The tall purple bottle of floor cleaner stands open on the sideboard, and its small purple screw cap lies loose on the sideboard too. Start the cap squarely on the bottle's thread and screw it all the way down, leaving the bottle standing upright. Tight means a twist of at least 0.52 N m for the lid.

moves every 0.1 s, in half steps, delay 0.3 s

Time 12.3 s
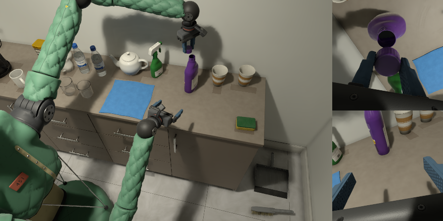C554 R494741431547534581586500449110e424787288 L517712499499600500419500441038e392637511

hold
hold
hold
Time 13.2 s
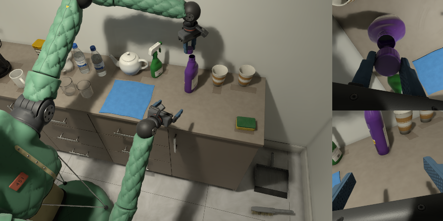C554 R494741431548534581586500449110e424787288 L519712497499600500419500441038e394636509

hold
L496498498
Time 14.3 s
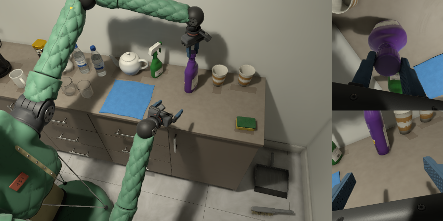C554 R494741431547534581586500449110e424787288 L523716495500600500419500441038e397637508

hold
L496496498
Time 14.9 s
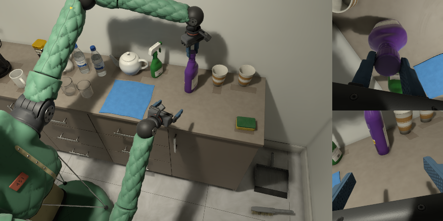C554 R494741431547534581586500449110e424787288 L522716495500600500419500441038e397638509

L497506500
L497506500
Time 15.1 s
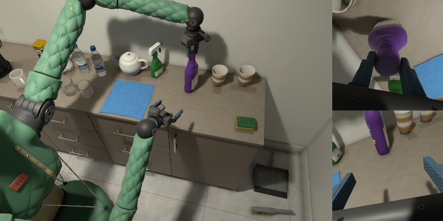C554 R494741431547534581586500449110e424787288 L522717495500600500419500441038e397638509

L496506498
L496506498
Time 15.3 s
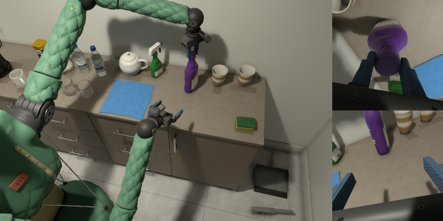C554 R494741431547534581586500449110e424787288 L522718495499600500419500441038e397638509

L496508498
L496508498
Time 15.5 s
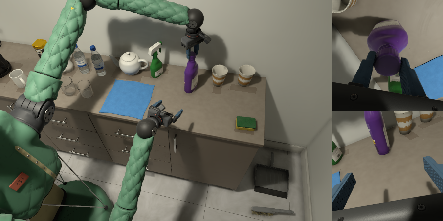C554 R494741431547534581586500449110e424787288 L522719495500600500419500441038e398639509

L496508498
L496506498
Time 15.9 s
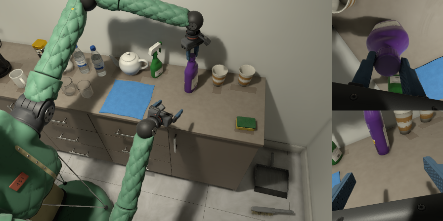C554 R494741431547534581586500449110e424787288 L522721495500600500419500441038e398640509

L497498500
hold
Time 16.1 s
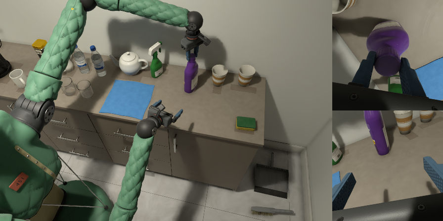C554 R494741431547534581586500449110e424787288 L522722495500600500419500441038e398640510

hold
L496498498
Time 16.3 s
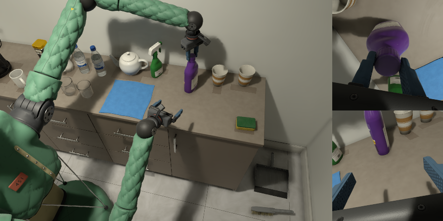C554 R494741431547534581586500449110e424787288 L522722495500600500419500441038e398640510

hold
hold
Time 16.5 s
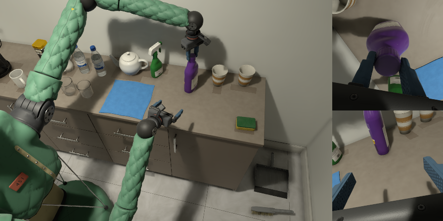C554 R494741431547534581586500449110e424787288 L522722495500600500419500441038e398640510

L497498500500508500500
L499498498500530500500
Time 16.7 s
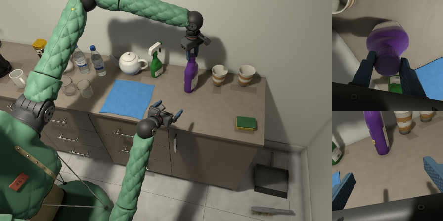C554 R494741431547534581586500449110e424787288 L522722495500600500419500441038e398640510

L499498498500552500500
L496498498502568499500
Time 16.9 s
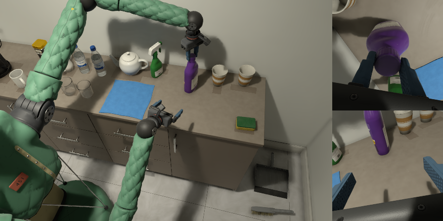C554 R494741431547534581586500449110e424787288 L522722495500600500418500443038e398640510

L496500498500574500500
L496498498500576500500
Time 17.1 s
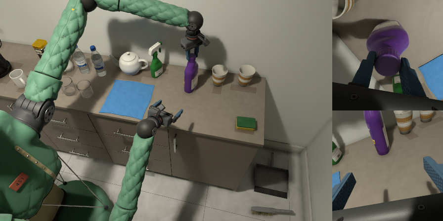C554 R494741431547534581586500449110e424787288 L522722495500600500412500453038e398641511

L496498498500576500500
L496498498500578500500
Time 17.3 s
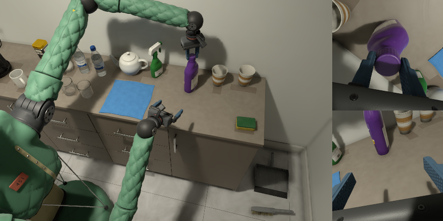C554 R494741431547534581586500449110e424787288 L522722495500600500403500477038e397644512

L496498498500578500500
L496498498500576500500
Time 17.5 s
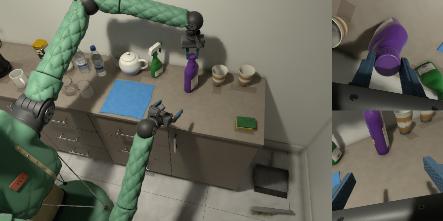C554 R494741431547534581586500449110e424787288 L522722495500600500400500504038e397648514

L496498498500576500500
L496498498500578500500
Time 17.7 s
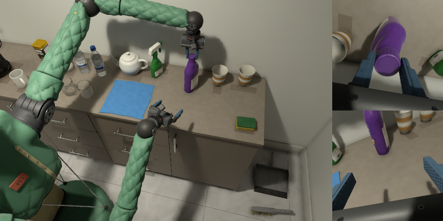C554 R494741431547534581586500449110e424787288 L522722495500600500405500531038e397651516

L496500498500576500500
L496500498500578500500
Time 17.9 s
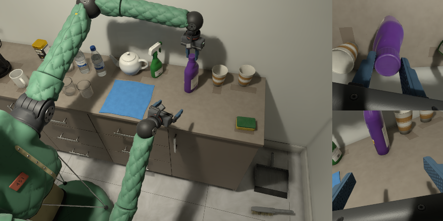C554 R494741431547534581586500449110e424787288 L522722495500600500421500562038e397655518

L496500498500578500500
L496500498500578500500
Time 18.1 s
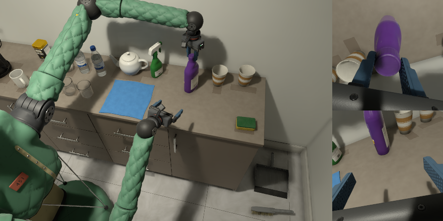C554 R494741431547534581586500449110e424787288 L522722495500600500435500576038e397657518

L496500498500576500500
L496500498500576500500
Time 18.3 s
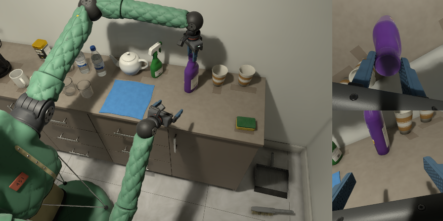C554 R494741431547534581586500449110e424787288 L522722495500600500459500591038e397659519

L496500498500576500500
L496500498500576500500
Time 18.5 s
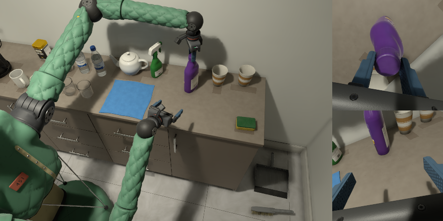C554 R494741431547534581586500449110e424787288 L522722495500600500493500600038e397662520

L496502498500576500500
L496500498500576500500
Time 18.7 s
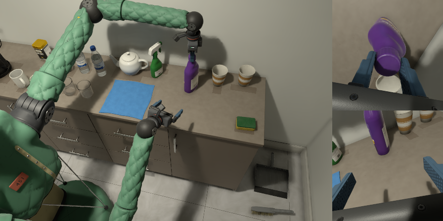C554 R494741431547534581586500449110e424787288 L522722495500600500513500599038e397663521

L496502498500578500500
L496502498500576500500
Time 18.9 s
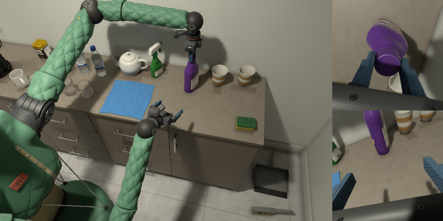C554 R494741431547534581586500449110e424787288 L522722495500600500539500592038e398664521

L496500498500576500500
L496500498500576500500
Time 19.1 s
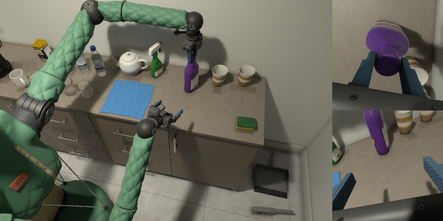C554 R494741431547534581586500449110e424787288 L522722495500600500569500572038e398666522

L496502498500578500500
L496502498500576500500
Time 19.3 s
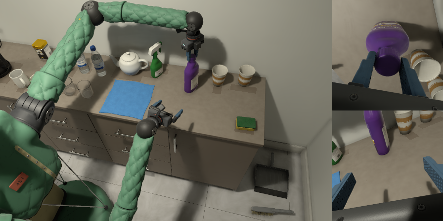C554 R494741431547534581586500449110e424787288 L522722495500600500582500557038e398667522

L496500498500568500500
L496500498500558500500
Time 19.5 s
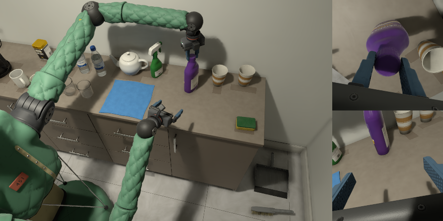C554 R494741431547534581586500449110e424787288 L522722495500600500595500532038e398668522

L496500498500536500500
L496500498500514500500
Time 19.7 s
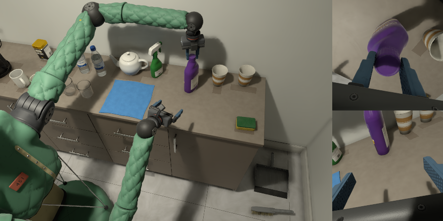C554 R494741431547534581586500449110e424787288 L522722495500600500600500507038e398669522

hold
hold
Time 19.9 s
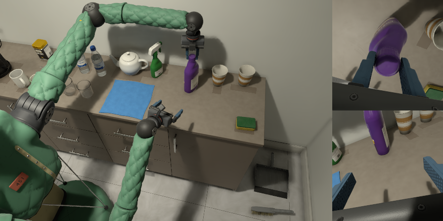C554 R494741431547534581586500449110e424787288 L522722495500600500599500487038e398670523

R506504513500500500486 L492486491
R516512528 L488476479
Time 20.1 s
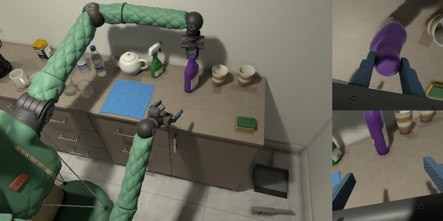C554 R494741431547534581586500449110e424787288 L522722495500600500599500485038e398670523

R525520545 L480472454
R530522554 L472476432500498500500
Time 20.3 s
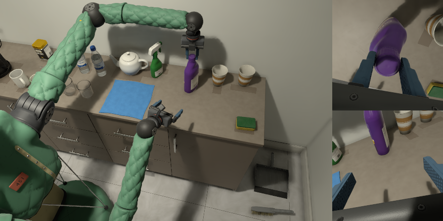C554 R494741431547534581586500449110e424787288 L522722495500600500599500485038e398670523

R531524558 L467478421498496501500
R531522558e521464543 L467482421498496501500
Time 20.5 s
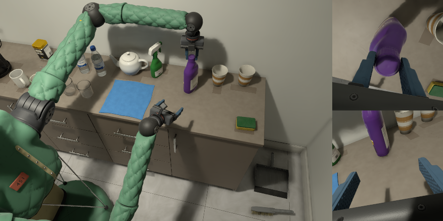C554 R498744437547534581586500450096e425786292 L521721491500600500599500485038e397669523

R528520552e532450528 L468486419498496501500
R525514539499500498500e525458523 L469490424500496500500
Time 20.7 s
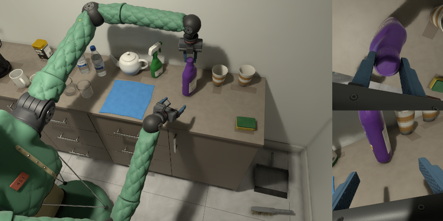C554 R500746442547534581586501450096e425786295 L519720485500600500599500486038e397669523

R516510528e510476528 L468490422500496500500
R507504520 L468490422500496500500
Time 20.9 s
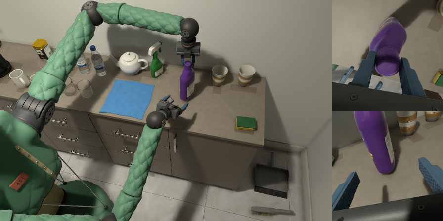C554 R505749449547534581586500449096e428780300 L515719475500600500599500488038e397667522

R501500507 L469490427498496501500
R498498501 L472490432498496501500
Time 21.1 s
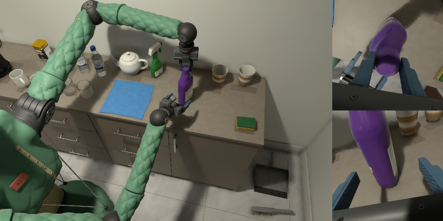C554 R507751452547535581586500450096e429778301 L513719469500600500599500489038e397666522

L479490450
R497496500500500500460 L486490468500498500500
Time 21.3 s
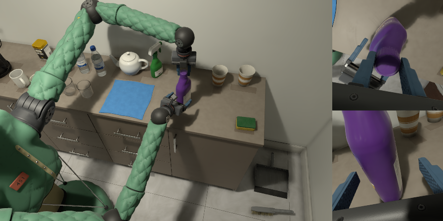C554 R507751454547535581586500450096e429777303 L509719459500600500600500491038e398663520

R497496500500500500460 L491490484
R497496500500500500460
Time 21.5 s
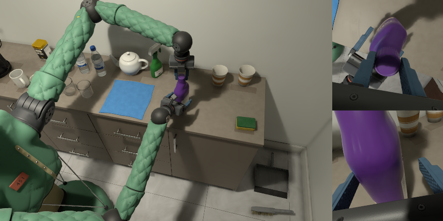C554 R508752454547535581586500450096e429777303 L507719453499600500600501492038e399661520

R496496498500500500460
R497496497500500500490
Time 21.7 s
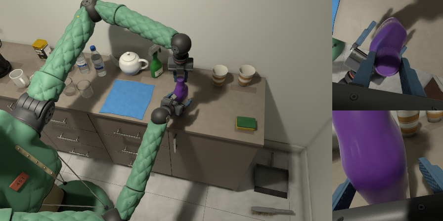C554 R508752454547535581586500450075e429777303 L506719451499600500600501492038e399660519

R497496497500500500490
R497496497502500499490
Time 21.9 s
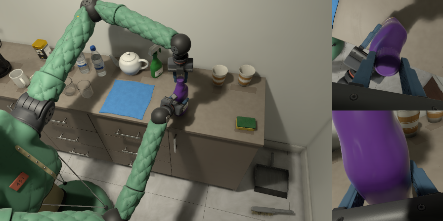C554 R507752454547535581586500450061e429777303 L506719451500600500600500492038e399660519

hold
hold
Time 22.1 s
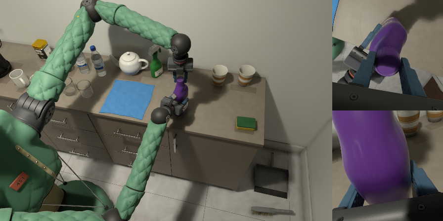C554 R507752454547535581586500450061e429777303 L506719451500600499600500492038e399660519

hold
L497490500500526500500
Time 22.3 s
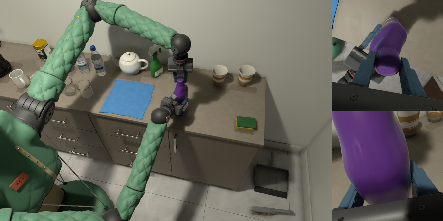C554 R507752454547535581586500450061e429777303 L506719451500600500600500492038e399661519

L496490498500546500500
L496490498500538500500
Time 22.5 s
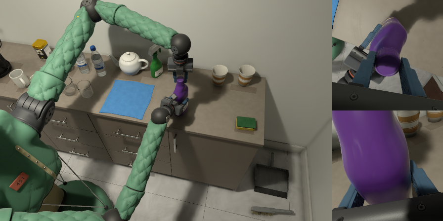C554 R507752454547535581586500450061e429777303 L506719451500600500600500492038e399661519

R497496497 L496490498501522502500
L497490500501534502500
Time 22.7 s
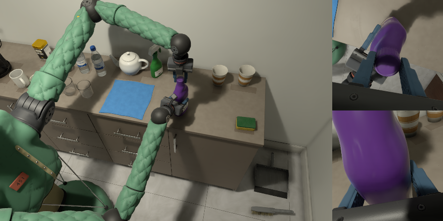C554 R507752454547535581586500450061e429777303 L506719451500600499598500480038e399661519

L497490500500554500500
L496490501500558500500
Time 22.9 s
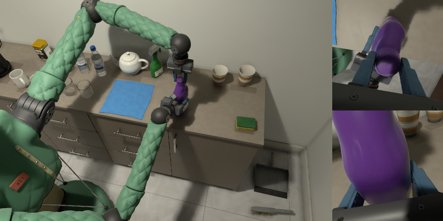C554 R507752454547535581586500450061e429777303 L506719451500600500595500468038e399662520

L494490500501552502500
L494490500501544502500e515508496
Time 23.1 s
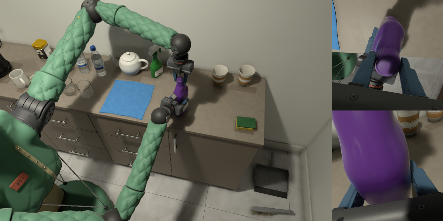C554 R507752454547535581586500450061e429777303 L506719451500600499587500451038e399663520

L496490498501536502500e515506496
L496492501501528502500e513500494
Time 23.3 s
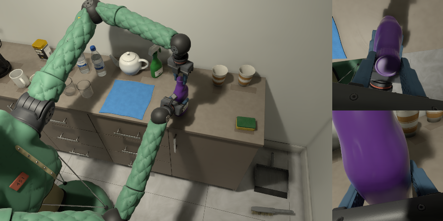C554 R508752454548535580586499449061e429777303 L506719451500600499579499439038e399663520

L496490501501522502500
L494490500
